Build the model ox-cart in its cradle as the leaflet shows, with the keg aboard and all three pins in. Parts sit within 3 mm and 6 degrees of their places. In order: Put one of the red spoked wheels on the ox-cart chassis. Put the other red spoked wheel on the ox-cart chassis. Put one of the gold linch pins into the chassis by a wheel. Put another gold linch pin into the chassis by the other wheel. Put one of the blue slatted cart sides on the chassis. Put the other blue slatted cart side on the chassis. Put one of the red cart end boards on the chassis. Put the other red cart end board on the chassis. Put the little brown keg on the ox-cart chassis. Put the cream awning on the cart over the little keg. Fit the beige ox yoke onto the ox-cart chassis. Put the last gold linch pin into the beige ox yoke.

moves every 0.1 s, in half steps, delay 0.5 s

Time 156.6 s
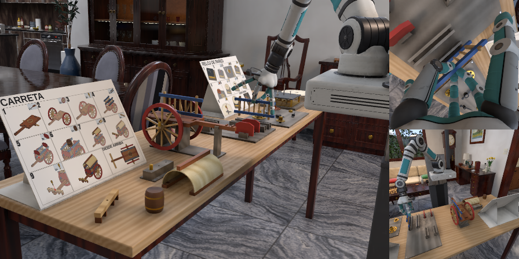C517 R567592684465591521551500586005t500490646i600467639m506509646r494509646l399467639e603459606

R429462430
R429462430i497501501
R429462430
R430462431
R430462431
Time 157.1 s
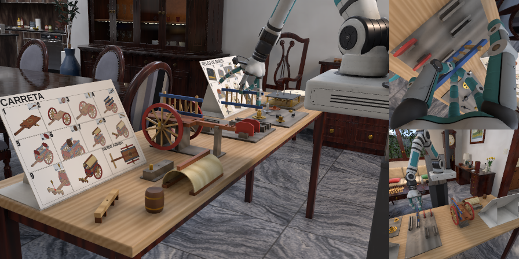C517 R548580667466591521551499586005t500490646i593470644m506509646r494509646l406469643e598448592

R430462431
R429464430
R429464430
R430462431
R430462431
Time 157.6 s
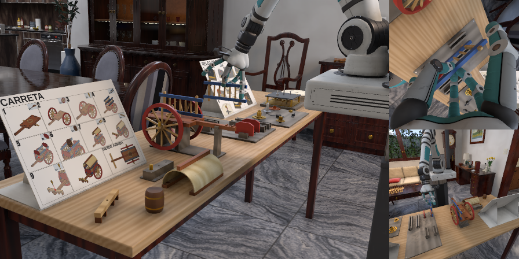C517 R528570648466591521551499586005t500490646i589471645m506509646r494509646l406469643e593441577

R428462433
R428462433
R430464431
R430466431
R430478431
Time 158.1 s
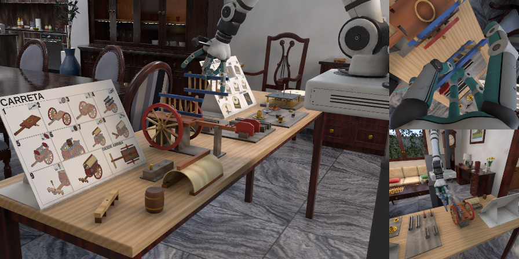C517 R508560629466591521551499586005t500490646i589471645m506509646r494509646l406469643e590438566

R433498434
R441526443
R457554459
R475574474
R490580487m490482486r510484488
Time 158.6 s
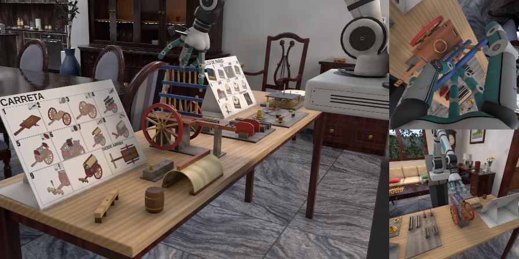C517 R487551610466591521551499586005t500490646i589471645m506509646r494509646l406469643e586437558

R499570496
R503554500
R503534500
hold
R504500501
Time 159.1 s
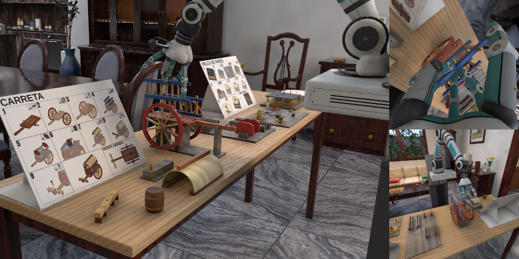C517 R474564598466592521551499586005t500490646i589471645m506509646r494509646l406469643e573443557

hold
hold
hold
hold
R503498503
